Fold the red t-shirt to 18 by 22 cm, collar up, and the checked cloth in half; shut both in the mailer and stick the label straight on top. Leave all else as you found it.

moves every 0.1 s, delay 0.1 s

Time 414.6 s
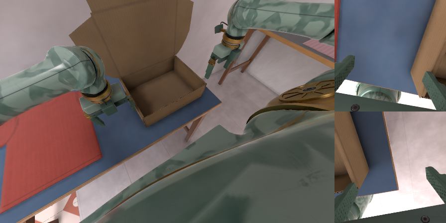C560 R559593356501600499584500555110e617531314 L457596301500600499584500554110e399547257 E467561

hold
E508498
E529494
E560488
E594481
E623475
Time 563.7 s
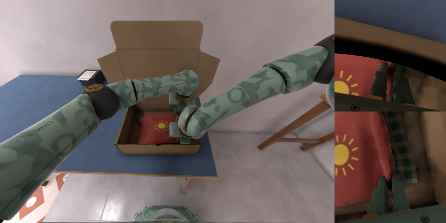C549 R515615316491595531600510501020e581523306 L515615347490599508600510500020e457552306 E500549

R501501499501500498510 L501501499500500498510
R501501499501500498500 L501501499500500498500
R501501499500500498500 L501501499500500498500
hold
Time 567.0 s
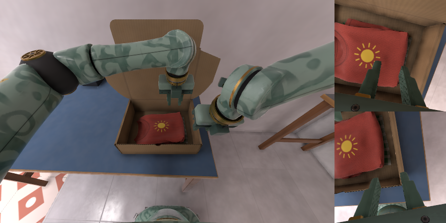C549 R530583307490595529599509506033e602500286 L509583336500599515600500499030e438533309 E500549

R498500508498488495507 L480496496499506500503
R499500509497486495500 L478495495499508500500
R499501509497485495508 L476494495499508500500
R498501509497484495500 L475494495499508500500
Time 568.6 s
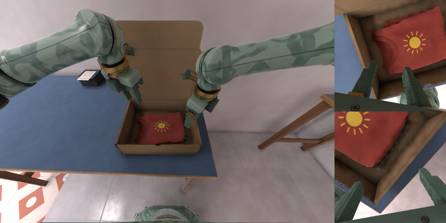C549 R528587321497599510564495577090e597512296 L471574331510599511588496453041e399537297 E500549

R499506508498485498500 L474490499500511499503
R498507507498485498500 L473490499501511499500
R498508507498484498503 L473490500501511498500
R499509508499484498500 L473490500501512498500e484506486
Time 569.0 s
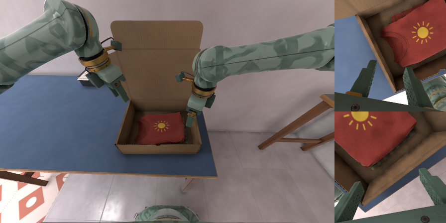C549 R527590325498600506542496591090e595516299 L459570331514599509578494438044e391538291 E500549

R500510508499484499503 L473489499500512497504
R500510508498484499500 L473489499501512497500
R499510507498485499500 L474489499501512498500
R499510506498486499500 L476489500501511498500
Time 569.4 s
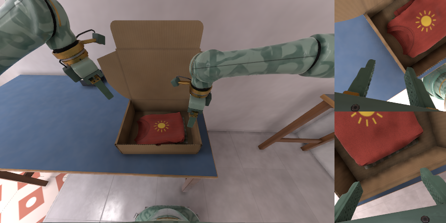C549 R527594328499600502519498598094e593521301 L448565331520598507566492425048e384539284 E500549

R499509505499488499500 L480490500501509498500
R500506504499491500500 L484493500501507498500
R500504502500495500500 L490495499500505499503
R500501500500498500500
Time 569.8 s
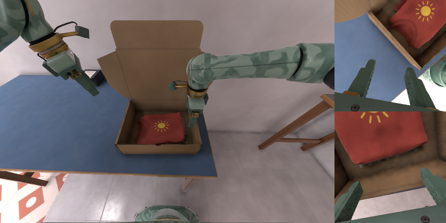C549 R527598331500600500502500600094e592526303 L439561331525597506554491417048e380539280 E500549

hold
L500500500
hold
hold
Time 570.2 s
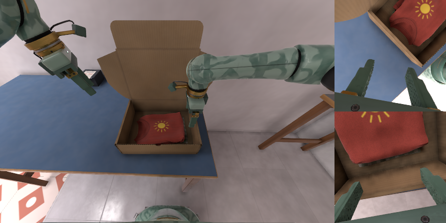C549 R527598331500600499500501600094e592526303 L438561331525597505553491416051e380539279 E500549

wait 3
L501499499
hold
hold
R500500500
hold
R500500499500500500495
R500504499
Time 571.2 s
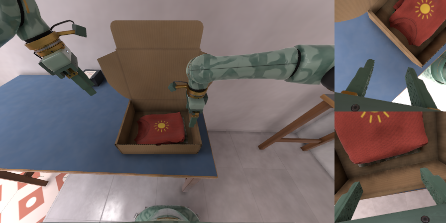C549 R527598331500600500500500600094e592526303 L438561331525597505553491416051e380539279 E500549

R500510498500500500489
R500516498
R500520497500500500487
R501523498
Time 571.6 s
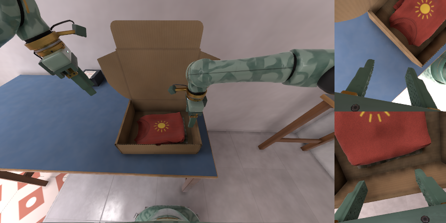C549 R527602330500600499500501600078e592529303 L438561331525597505553491416051e380539279 E500549

R500526498
R500525499
R500522500
R500518500
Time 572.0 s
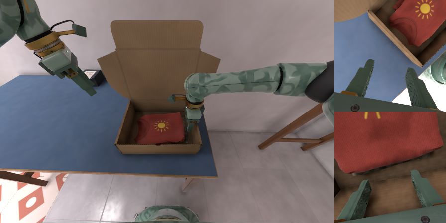C549 R527612330500600499500501600065e591535304 L438561331525597505553491416051e380539279 E500549

R499513499
R496506500
R493502499
R491500499
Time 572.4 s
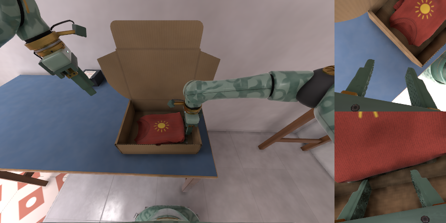C549 R526618330500600499500501600065e590539305 L438561331525597505553491416051e380539279 E500549

R490499499
R490499500
R490499500
R490499500
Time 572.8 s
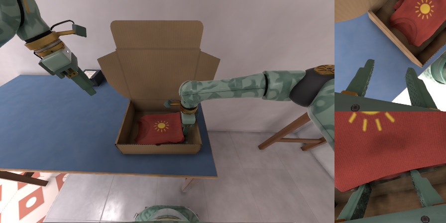C549 R522618330500600500500500600065e586539306 L438561331525597505553491416051e380539279 E500549

R491499499
R495499499
hold
R505495500
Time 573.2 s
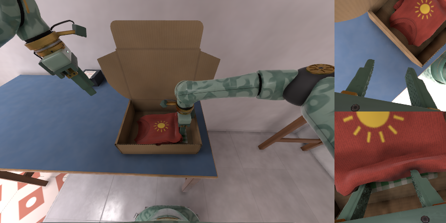C549 R519618330500600499500501600065e583539307 L438561331525597505553491416051e380539279 E500549

R510491500500500500497
R511485499
R510480499
R508474499
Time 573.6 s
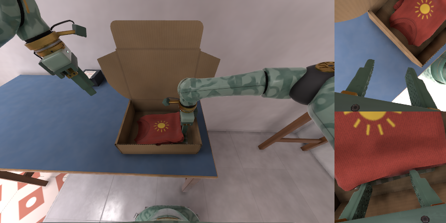C549 R522615330500600500500500600062e586537306 L438561331525597505553491416051e380539279 E500549

R507471500
R505470499
R503471499
R502475500
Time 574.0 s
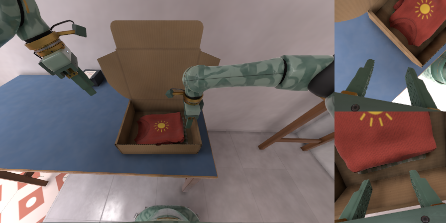C549 R524604330500600500500500600062e590530304 L438561331525597505553491416051e380539279 E500549

R501482500500500500500
R500490499
hold
hold
